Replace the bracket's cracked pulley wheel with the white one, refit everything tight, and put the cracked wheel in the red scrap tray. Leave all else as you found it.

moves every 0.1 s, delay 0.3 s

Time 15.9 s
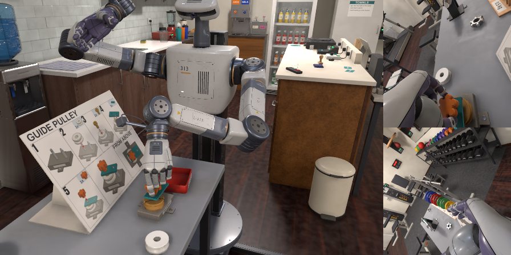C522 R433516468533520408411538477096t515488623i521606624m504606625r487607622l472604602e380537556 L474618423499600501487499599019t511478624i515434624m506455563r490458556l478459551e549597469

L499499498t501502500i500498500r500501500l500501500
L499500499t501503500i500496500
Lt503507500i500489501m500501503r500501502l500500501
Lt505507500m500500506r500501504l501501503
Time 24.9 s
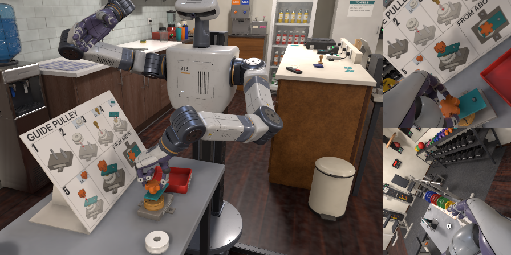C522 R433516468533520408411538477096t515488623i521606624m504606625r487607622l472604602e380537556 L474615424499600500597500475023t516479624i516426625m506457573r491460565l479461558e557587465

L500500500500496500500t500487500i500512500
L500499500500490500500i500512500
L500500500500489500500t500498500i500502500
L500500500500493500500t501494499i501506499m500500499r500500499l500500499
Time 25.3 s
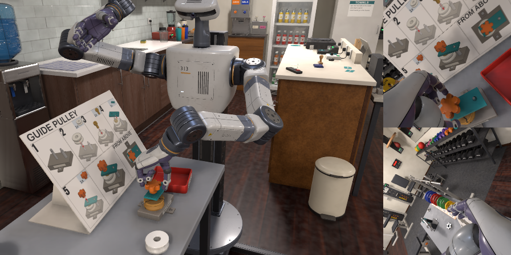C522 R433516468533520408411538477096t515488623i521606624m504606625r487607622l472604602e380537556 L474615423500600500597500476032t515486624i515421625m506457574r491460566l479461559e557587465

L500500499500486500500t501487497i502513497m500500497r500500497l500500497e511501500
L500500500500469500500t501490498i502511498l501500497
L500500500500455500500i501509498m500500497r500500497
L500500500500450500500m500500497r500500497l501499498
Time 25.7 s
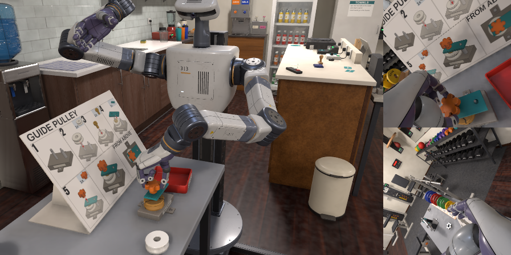C522 R433516468533520408411538476096t515488623i521606624m504606625r487607622l472604602e380537556 L474615423500600500600500490020t515477624i515429625m506457574r491460565l479461559e560589465

L500499500500448500500t501489498i500511498m500500497l500500498
L500499500500449500500t501487497i501513497m500500497r500500497l500500498
L500499500500448501500t501485496i501516496m500500497l500500498
L499499500500448500500t502483496i502517496m500500497r499500497l500499498
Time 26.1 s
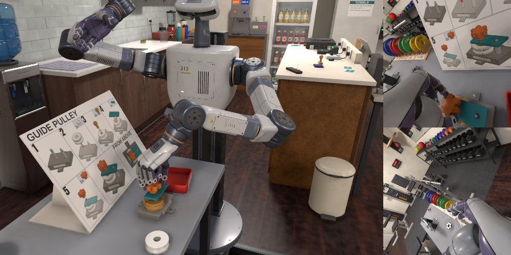C522 R433516468533520408411538476096t515488623i521606624m504606625r487607622l472604602e380537556 L474615423500600500586500551019t515477624i516430625m507456570r491460561l479460555e567591466

L499499500500448500500t502481495i503519495m500500497r499499498l500499498
L499499500500448499500i503520495m500500497e459490500
L499499500500460499500t501480495m500499498r500499499l500499499e469482498
L500497500500479499500r500499499l500499499e485483497
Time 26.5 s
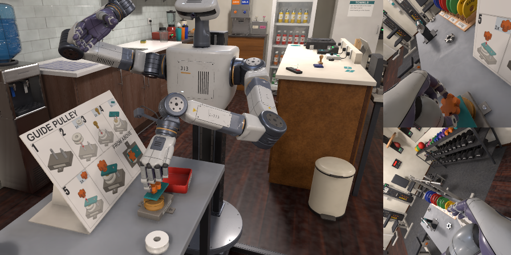C522 R433516468533520408411538477096t515488623i521606624m504606625r487607622l472604602e380537556 L474614423499600500527500596018t516476624i515430625m507456566r490460558l479460553e561592466

L500497500
Lt501483496i502516495m500499499r500499499
L500500500r500498499
hold
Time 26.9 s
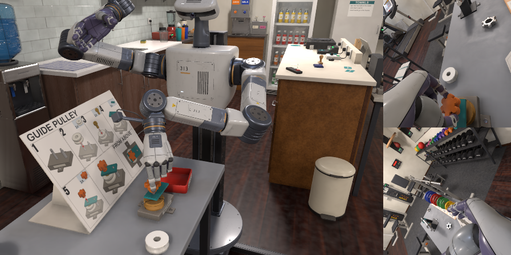C522 R433516468533520408411538477096t515488623i521606624m504606625r487607622l472604602e380537556 L474614423500600499481500598018t515476624i515430626m507456563r490459557l478458551e549587465

hold
L504490501
L508482501500502500500
L512486502500511500500
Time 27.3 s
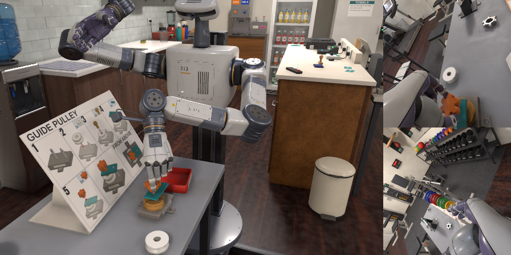C522 R433516468533520408411538477096t515488623i521606624m504606625r487607622l472604602e380537556 L474614423500600500481500598019t515476624i515430625m507455562r490457556l478458551e549586465

L516497503500520500500e534499496
L522506504500525500500
L526510504500527500500
L528513505501528500500t501480495i502519495
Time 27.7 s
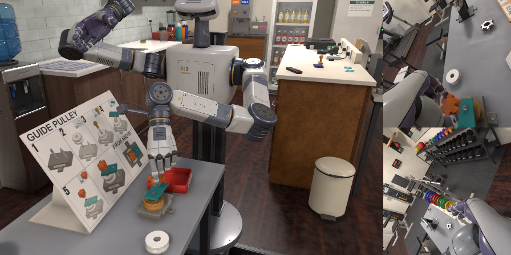C522 R433516468533520408411538476096t515488623i521606624m504606625r487607622l472604602e380537556 L478609424500600500492500600019t515476624i515430625m507455562r490457556l478458551e552585464

L528513505501528500500
L525512504500528501500
L521513503500527501500
L518519503500520500500
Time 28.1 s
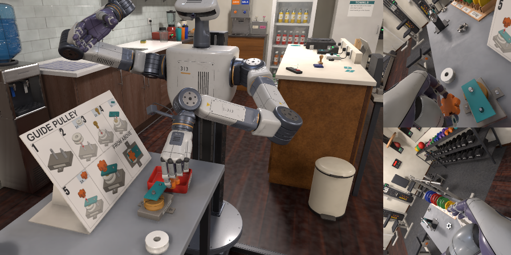C522 R433516468533520408411538476096t515488623i521606624m504606625r487607622l472604602e380538556 L489613426500600500531500595019t515476624i515430625m507455562r490457556l478458551e572588465

L516525503501512500500
L510525502501506500500
L504521501
L501512500
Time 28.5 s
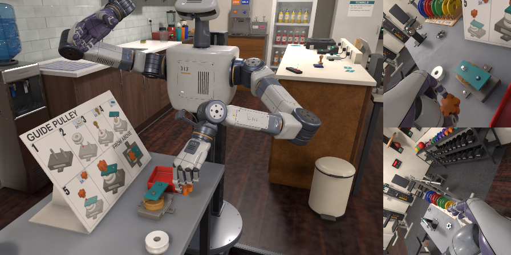C522 R433516468533520408411538476096t515488623i521606624m504606625r487607622l472604602e380537556 L497620427500600500561500579019t515476624i514430625m507455562r490457556l478458551e589591470

hold
hold
hold
L500504500
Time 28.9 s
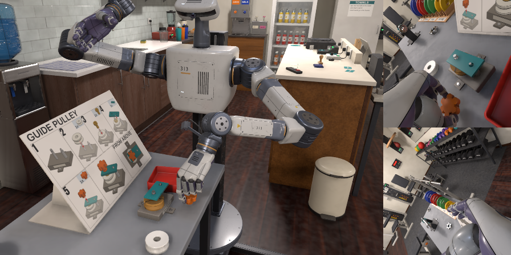C522 R433516468533520408411538477096t515488623i521606624m504606625r487607622l472604602e380537556 L499627428500600500563500577019t515476624i514430625m507455562r490457556l478458551e593594472

L500508501
L500510501
L500508501e502500501
L500505501
hold
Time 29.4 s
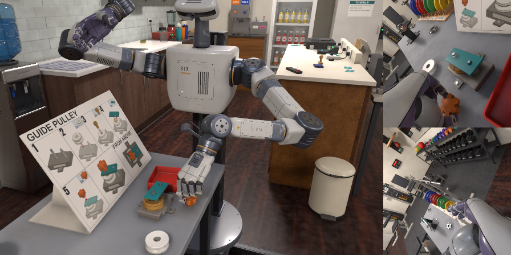C522 R433516468533520408411538477096t515488623i521606624m504606625r487607622l472604602e380537556 L499629428500600500563500577019t515476624i514430625m507455562r490457556l478458551e593595473

hold
Lt500483496i503517496
Lt500493500i502505501m500501502
Lt499512502i500487502m500501505r500501502l500500501
Lt500528501i500471500m500501508r500501504l501501504
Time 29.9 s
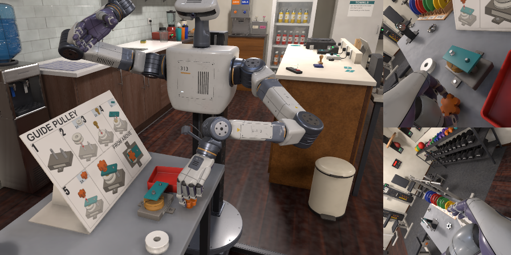C522 R433516468533520408411538476096t515488623i521606624m504606625r487607622l472604602e380537556 L499631428500600500563500577019t515476624i514430625m507455562r490457556l478458551e593595473

Lt499532498i500468497m500501509r500503507l501503504
Lt501522497m500500507r500502507l500501503
Lt501512497l500500502
Li500497499l500500502
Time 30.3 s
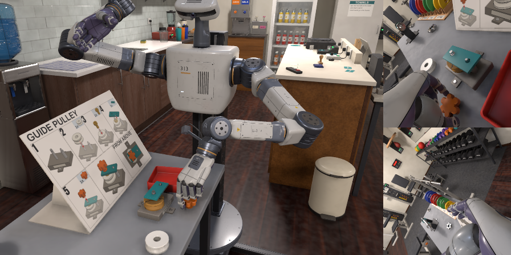C522 R433516468533520408411538476096t515488623i521606624m504606625r487607622l472604602e380537556 L499631428500600500563500577038t514488627i515415628m507456568r490458558l478459553e593595473

Lr500500502
L499493500t500488501i500511501l500501503
L498481500t500488502
L494472500499503501500t500488500i500513499
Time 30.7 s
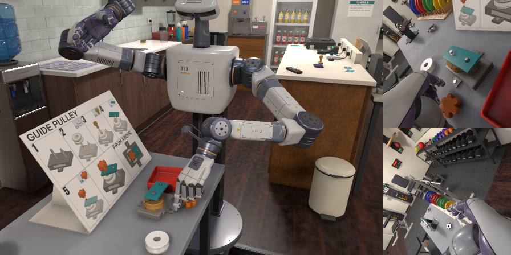C522 R433516468533520408411538477096t515488623i521606624m504606625r487607622l472604602e380537556 L499631428500600500563500577071t515512623i515395624m507456574r490460565l478460557e593595473

L488470501499508500500t500491495i500513488
L484476501500515500500t500489489i501514483
L485485500501523500500t500488483i500507487
L487492500500528500500t499495491i500503494
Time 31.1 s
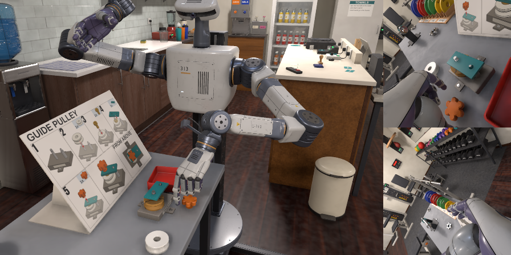C522 R433516468533520408411538477096t515488623i521606624m504606625r487607622l472604602e380537556 L498624428500600500565500576053t515500625i515408625m507456574r490460566l478461559e592592472

L487494500500530500500t500496493
L485495500500530500500t500497500i501503499m500500499r500500499
L482496501500530500500t501498498i500500499m500501500r500499500
L481497501500529500500
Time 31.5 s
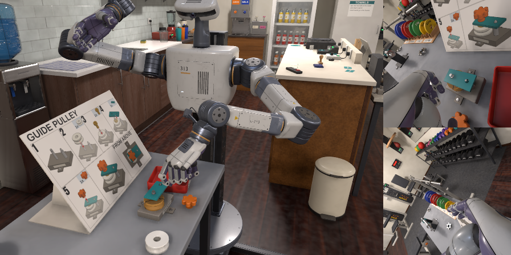C522 R433516468533520408411538477096t515488623i521606624m504606625r487607622l472604602e380537556 L492617429500600500585500553032t516486610i516421609m507456574r490460566l478461559e588589469

L481497501500529501500
L482498501500530501500t500501499
L485499501499530500500
L488508500499524500500
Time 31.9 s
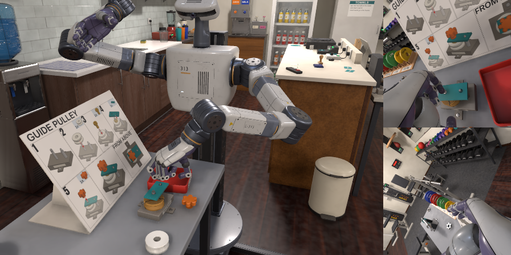C522 R433516468533520408411538477096t515488623i521606624m504606625r487607622l472604602e380537556 L485615429500600500599500512029t516483608i516423607m507457574r490460566l478461559e579588466

L490522500500513500500
L493528500500505500500
L497523500
L499515500t501488500i501511501e501503501
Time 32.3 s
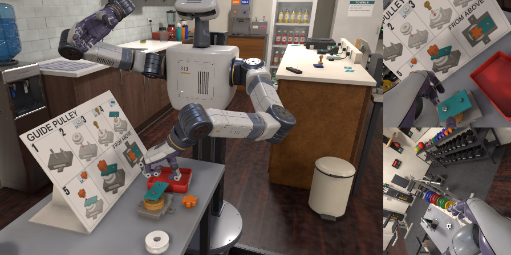C522 R433516468533520408411538477096t515488623i521606624m504606625r487607622l472604602e380537556 L478616429500600500596500471030t516484607i516422607m507457574r490459566l478461560e565586464

Le502500500
Lt501490499i501511500
L500501500t500501499i501503498
Lt500496497i501507496m500500497r500500497l501499498
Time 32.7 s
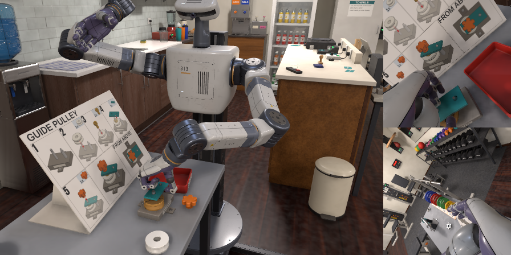C522 R433516468533520408411538477096t515488623i521606624m504606625r487607622l472604602e380537556 L476625429500600500594500467026t516482607i516425608m507457574r490459566l478461560e563590465

Lt500490496i502511494
Lt501488496i502511495m500500497r500500497l501499497
Lt501487497i502513496m500500497r500500497
Lm500500497l500500498
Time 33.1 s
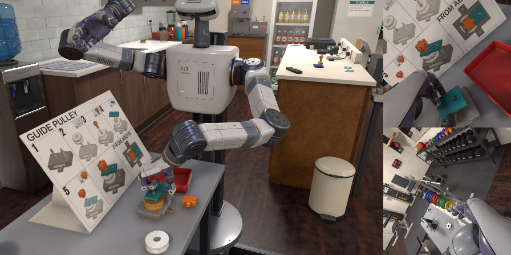C522 R433516468533520408411538477096t515488623i521606624m504606625r487607622l472604602e380537556 L476626429500600500594500467022t516480607i517429608m507457574r490459566l479461559e563590465

Lm500500497r500500497l500500498
Lm500500497l500500498
L500494500t502487496i502513495m500500497r500500497l500499498
L500482499
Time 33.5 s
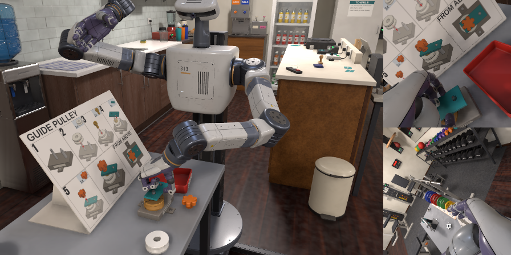C522 R433516468533520408411538477096t515488623i521606624m504606625r487607622l472604602e380537556 L476626429500600500594500467021t516479607i517429607m507457569r490459562l479460556e563590465

L497476497500495500500m500500497r499499497l500499498
L492480494500487500500
L488490491500479500500
L486498489500474500500i502511496m500499499r500499499l500499499
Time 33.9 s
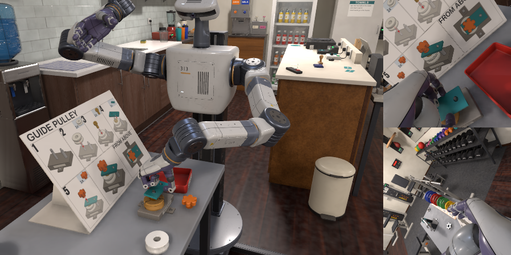C522 R433516468533520408411538477096t515488623i521606624m504606625r487607622l472604602e380537556 L476623429500600500594500467021t517479607i517430607m507457566r491459559l479459553e563588465

L486503489500471500500
L485505488500470501500
L485506488500470501500e497499500
L484506488500471500500e492495499
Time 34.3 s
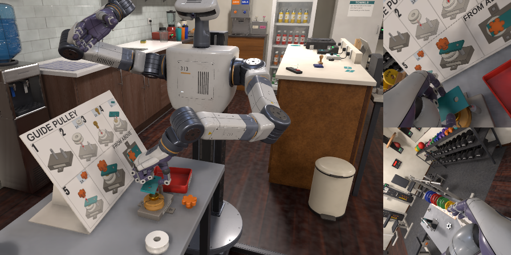C522 R433516468533520408411538477096t515488623i521606624m504606625r487607622l472604602e380537556 L472618425500600500600500494021t517479608i517431607m507456563r490458556l478458552e562586464

L484505487499470500500e487498500
L484506487499470500500e483499501
L485506488500470500500
L485506488500471500500
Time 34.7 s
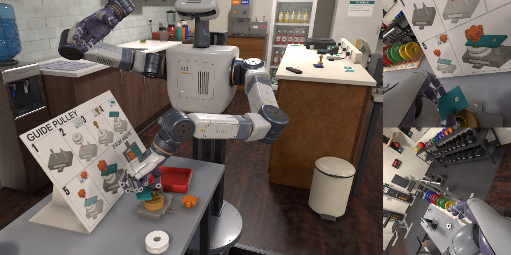C522 R433516468533520408411538477096t515488623i521606624m504606625r487607622l472604602e380537556 L465620420500600501593500537021t517479608i517431607m507456563r490458556l478458551e560586464

L486506489499470500500
L489506492499470500500
L490510493500474500500
L489517491500480500500
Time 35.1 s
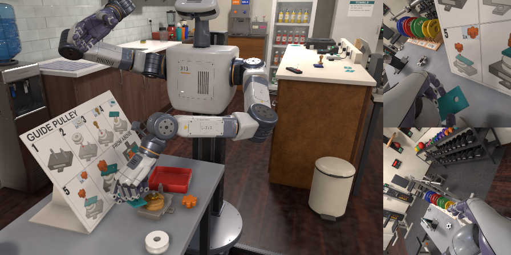C522 R433516468533520408411538477096t515488623i521606624m504606625r487607622l472604602e380537556 L459623415499600501568500573021t517479608i517431607m507456563r490458556l478458551e552585465

L490523492500488499500
L493524495
L497518498t501486494i501511497m500499500r500499500
hold
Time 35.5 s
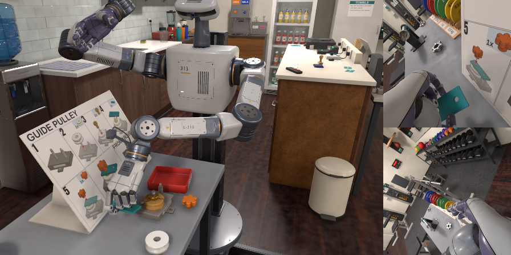C522 R433516468533520408411538477096t515488623i521606624m504606625r487607622l472604602e380537556 L454628411499600500537500593021t517479608i517431607m507456563r490458556l478458551e540586467

hold
hold
hold
L500504499
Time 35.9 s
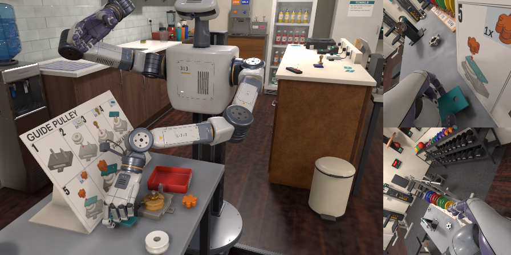C522 R433516468533520408411538477096t515488623i521606624m504606625r487607622l472604602e380537556 L452635410500600500533500594021t517479608i517430607m507455563r490457556l478458551e536588469

L500508498
L500510499
L500509499
hold
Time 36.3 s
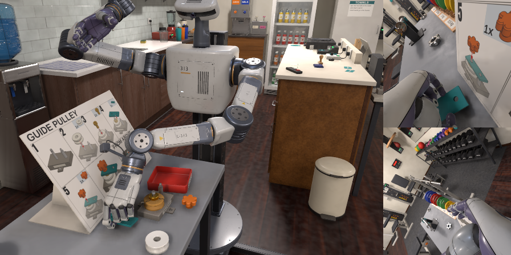C522 R433516468533520408411538477096t515488623i521606624m504606625r487607622l472604602e380537556 L452636409500600500533500594021t517479608i517430607m507455563r490457556l478458551e536589469

L500505499t501490496i502509497
L500505499t500497499i500504499
Lt500501501i500499500
Lt500504501i500498500
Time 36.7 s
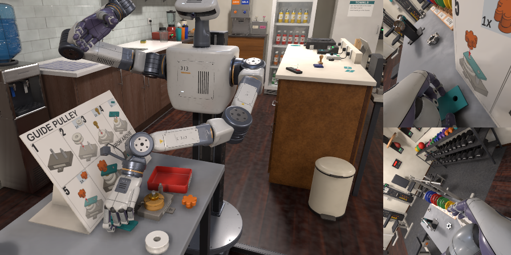C522 R433516469533520408411538476096t515488623i521606624m504606625r487607622l472604602e380537556 L452638409500600500533500594022t517479607i517430608m507455563r490457556l478458551e535590470

Lt498506501i499496499
Lt498507501i499493499m500501505r500501502l501502503
Li499493500m500501506r500502506l500501503
Lt500505501i500497500m500500506r500501504l500501504
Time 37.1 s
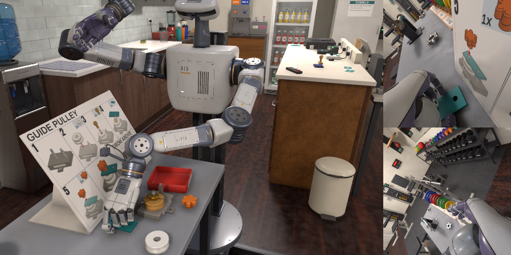C522 R433516468533520408411538477096t515488623i521606624m504606625r487607622l472604602e380537556 L452639409500600500533500594025t516481607i517427608m507455563r490457556l478458551e535590470

L501502500t500504500m500500506l500501502
L501495500t500503500i500501500m500501505r500500502l500500502e503494497
L501487500t501502500l501502503
L501483500t501498499i500501500r500500502
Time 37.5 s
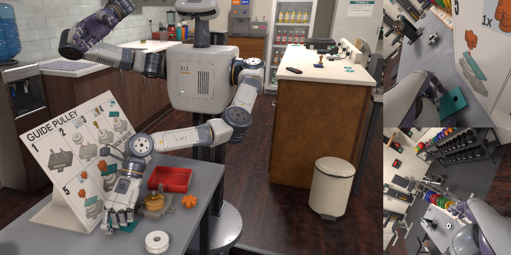C522 R433516468533520408411538476096t515488623i521606624m504606625r487607622l472604602e380537556 L452638409500600500533500594032t515485608i516421607m507456570r490459561l478459555e535590470

L500485501t501497499r500500502l501501503
L500491500r500500502
Lr500500502
L500500500t500499500
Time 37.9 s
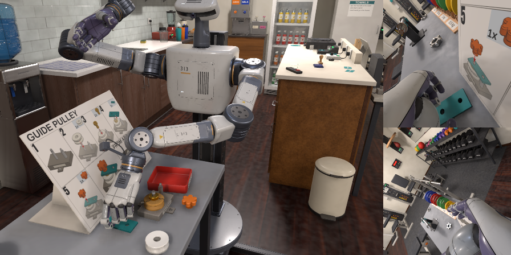C522 R433516468533520408411538476096t515488623i521606624m504606625r487607622l472604602e380537556 L452633409500600500533500594032t516486608i516422607m507457574r490459563l479461558e536587469

Lr500501501
hold
Lt501502504i499497506
Lt502509512i498489514
Lt501518515i499479515
Lt497522511i501478508
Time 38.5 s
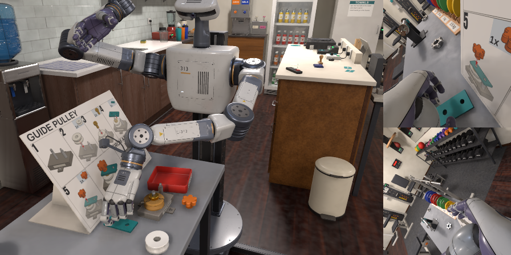C522 R433516468533520408411538476096t515488623i521606624m504606625r487607622l472604602e380537556 L452632409500600500533500594030t516484607i516422607m507457574r490460566l479461560e536586468

Lt499517504i501487502
Lt499510500
hold
hold
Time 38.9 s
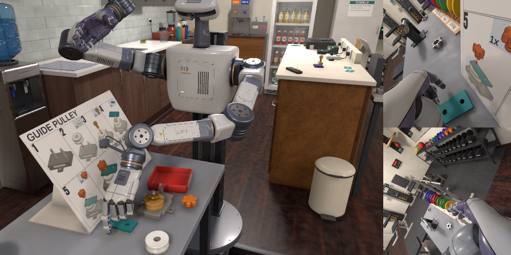C522 R433516468533520408411538477096t515488623i521606624m504606625r487607622l472604602e380537556 L452632409500600500533500594060t516502623i514399624m507457574r490460566l479461560e536586468

L500488500t499494501i500505501
L501476501t499487501i500511501
L505466504t500485501i500514501
L509465507499501500500t500488500i500513500
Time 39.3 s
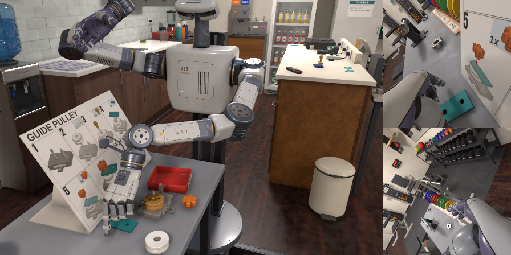C522 R433516468533520408411538477096t515488623i521606624m504606625r487607622l472604602e380537556 L452632409500600500533500594071t516512623i515395624m507457574r490460566l479461560e536586468

L511473507498507498500t500488500i500513500
L511486508496514496500t500487500i500513500
L510493508495519494500t500488500i500513500
L510496509494520494500t500490500i500505500e522497495
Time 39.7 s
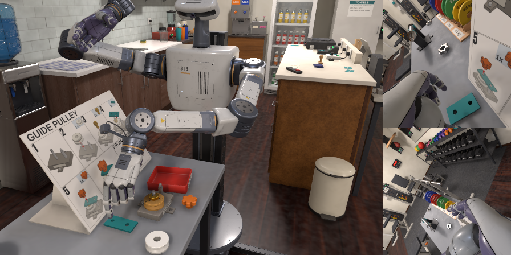C522 R433516468533520408411538476096t515488623i521606624m504606625r487607622l472604602e380537556 L454619410500600499534501594048t515496625i515411625m507457574r490460566l479461560e540582466

L512498510494521494500t500498500i500504500
L514499510494521494500t500498500
L515501511494521494500i500503500
L516501512494521494500t501494499i501507499m500500499r500500498l500500499
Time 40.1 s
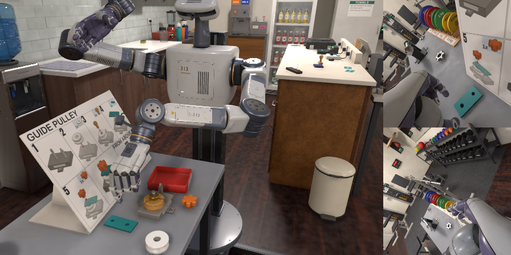C522 R433516468533520408411538476096t515488623i521606624m504606625r487607622l472604602e380537556 L459615414506599491556504583026t515482625i515425625m507457574r490460566l479461560e548581464

L517502513494520494500t500497500i500502500m500500501r499500500l500499500
L517502513494520494500t500500501i500499500r500500501l500500501
L515502511494521494500t500502500l500500501
L514504510495520494500
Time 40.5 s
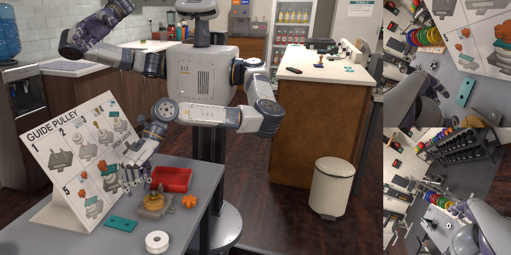C522 R433516468533520408411538476096t515488623i521606624m504606625r487607622l472604602e380537556 L465615418510597479579505561021t515479624i515429625m507457573r490460565l479461559e559581463

L511512508497514496500
L508519506498507498500e512505502
L504520503499503499500
L501515500t500494500i500505500
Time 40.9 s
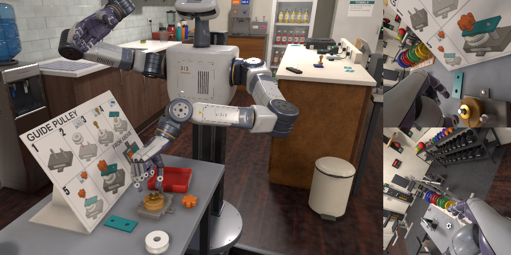C522 R433516468533520408411538476096t515488623i521606624m504606625r487607622l472604602e380537556 L472616422511594467594502534021t515479624i515428625m507457575r490460566l479461560e570581463

L499509500t500498500i500501500
Lt500494499i500505499m500500498r500500499l500500498
Lt500496500i499504500m499500500l500500499
Li500503500
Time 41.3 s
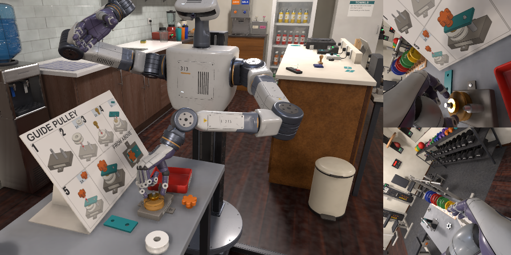C522 R433516468533520408411538476096t515488623i521606624m504606625r487607622l472604602e380537556 L474623424510593464596500528020t515478624i515429625m507457575r490460566l479461560e573584464

Lt501497501i500503501r500500501
Lt501499500i501502500
Lt501495498i501506498m500499498r500500499l501500499
Lt501490497i501510497m501500497r500500497l501500497
